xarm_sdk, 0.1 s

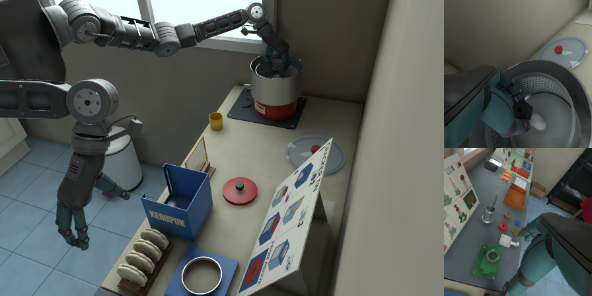R 629 29 395, 5 11 -99, 35 -93 -8, 96, tips 15 -12 123, 21 106 124, 4 106 125, -13 107 122. L 208 881 202, 0 0 -100, -94 -35 0, 31, tips 16 -23 124, 25 -69 126, 7 -69 125, -10 -43 56. Camera 1111 -12 920, -62 41 -67, 60 79 -7
right.set_servo_cartesian([628.7, 28.8, 394.7, -175.1, -5.0, 20.0])
right.set_gripper_position(850)
right.move_thumb(14.9, -12.0, 123.1)
right.move_index(21.1, 105.6, 124.2)
right.move_middle(3.9, 106.3, 125.3)
right.move_ring(-12.6, 106.7, 121.6)
left.set_servo_cartesian([208.1, 881.5, 201.6, 180.0, 0.1, -69.6])
left.set_gripper_position(273)
left.move_thumb(15.7, -23.1, 124.5)
left.move_index(24.9, -69.0, 126.1)
left.move_middle(6.7, -68.8, 125.1)
left.move_ring(-10.5, -42.8, 56.1)

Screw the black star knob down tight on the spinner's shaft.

right.set_servo_cartesian([628.6, 29.1, 394.7, -175.1, -5.0, 20.0])
left.set_servo_cartesian([207.1, 881.1, 201.6, 180.0, 0.1, -51.6])
left.set_gripper_position(332)
left.move_thumb(15.7, -19.1, 124.5)
left.move_index(24.9, -73.0, 126.1)
left.move_middle(6.6, -72.8, 125.0)
left.move_ring(-10.4, -42.9, 56.0)
